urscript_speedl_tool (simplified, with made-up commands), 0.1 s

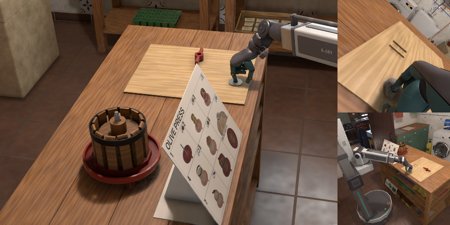R 220 1112 1742, 8 100 -2, -96 9 25, 13, tips 15 25 122, 15 70 123, 6 37 87, -9 31 79, -18 33 70. Base. Camera 1137, -3 58 81, 100 5 0

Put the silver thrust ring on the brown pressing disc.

speedl(in_tool([-0.002, -0.004, 0.022, 0.00, 0.00, 0.00]), a=5)
rq_move(219)
set_thumb([0.000, 0.000, 0.000])
set_index([0.000, 0.000, 0.000])
set_middle([0.000, 0.000, 0.000])
set_ring([0.000, 0.000, 0.000])
set_little([0.000, 0.000, 0.000])
set_base([0.000, 0.000, 0.00])
